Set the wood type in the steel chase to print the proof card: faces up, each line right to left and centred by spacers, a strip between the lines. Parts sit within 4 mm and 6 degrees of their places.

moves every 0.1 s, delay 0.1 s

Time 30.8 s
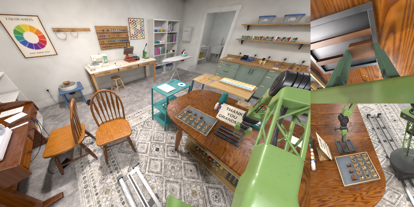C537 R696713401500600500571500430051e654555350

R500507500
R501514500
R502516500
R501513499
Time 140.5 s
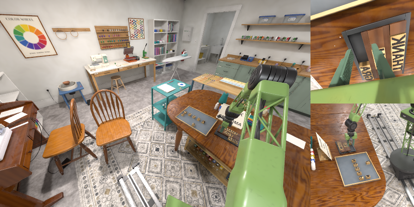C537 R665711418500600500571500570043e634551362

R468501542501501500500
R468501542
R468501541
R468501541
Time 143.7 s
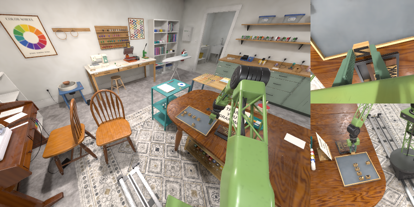C537 R650708437500600501572499570035e619554372

R533499454499499500500
R533502454
R532503455500499500500
R529504459
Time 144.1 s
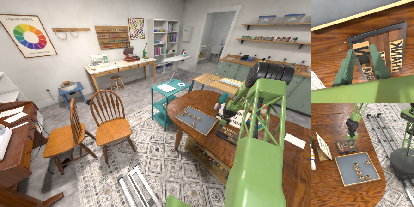C537 R664708417500600500571500570035e630549362

R525507465
R518511475499499500500
R511513484
R505508493
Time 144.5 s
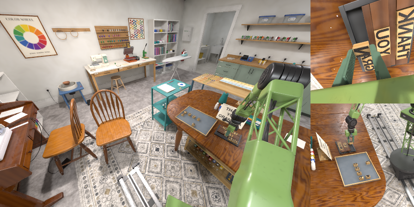C537 R674711404500600500570500571035e640547356

R502503498
hold
hold
R500506501
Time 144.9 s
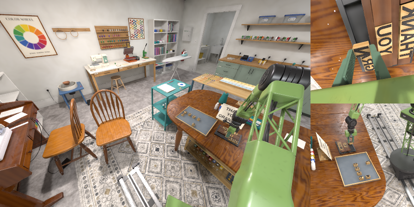C537 R674713402500600500570500571035e641549355

R500511501
R502511502
R503506502
R502506501
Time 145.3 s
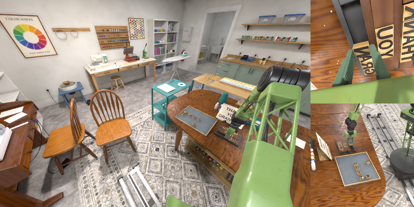C537 R675716403500600500570500571035e642552357

R501509500
R501507499
R501504498500500500510
R501502499500500500505
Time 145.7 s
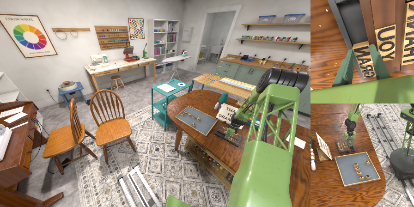C537 R676719403500600500570500571035e643554358

hold
R500500500
R500498499
R500493500
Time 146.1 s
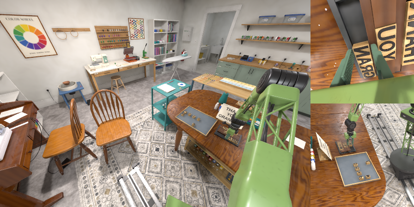C537 R676719403500600500570500571040e644554358

R499488501
R496486505
R492487511500500500503
R483489521
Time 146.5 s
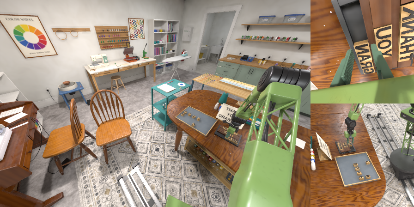C537 R675714404500600500570500571040e642551357

R476491530500501500500
R471494537
R470497539
R469499539
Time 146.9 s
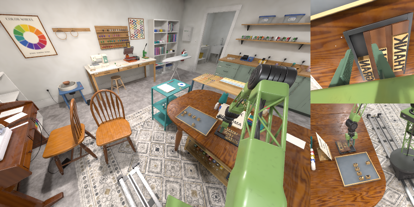C537 R664711417500600500571500571043e633551362

R469500540500501500500
R469500540
R468500540501501500500
R468500539
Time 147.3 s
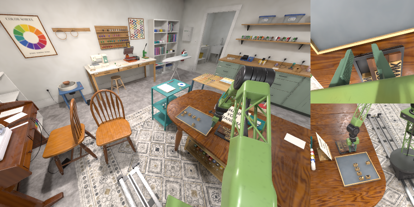C537 R651711434500600500571500570043e623555371

R469501539
R469501540
R469501539500501500500
R472503535
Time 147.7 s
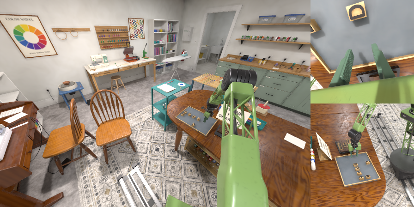C537 R638711452500600500572500569043e612560379

R477506530
R483508522
R490509513
R496506506
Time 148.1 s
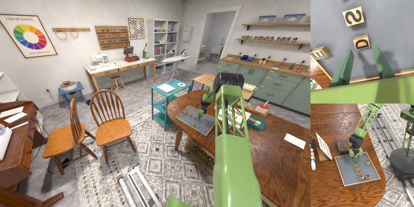C537 R629714463501600500573500569043e605567385

R498501502
hold
hold
R500506500
